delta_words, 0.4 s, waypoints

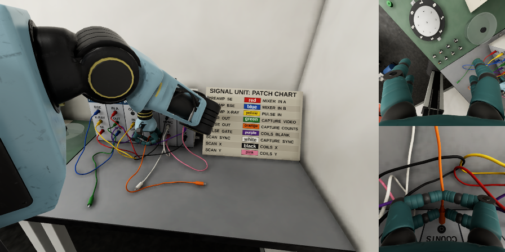R -168 474 687, 0 100 -1, -100 0 8, 0, tips 19 -5 107, 19 6 108, -19 11 107, -19 -11 107. L -662 158 547, 0 100 0, 69 0 73, 112, tips 19 66 131, 19 -66 131, -19 -66 131, -19 66 131. Base. Camera 520, 1 48 88, 100 -3 0

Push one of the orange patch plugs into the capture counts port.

R down 3 away 2 tipaway 0t500510491i500485486m500485488r500515489 L right 0 B500500500
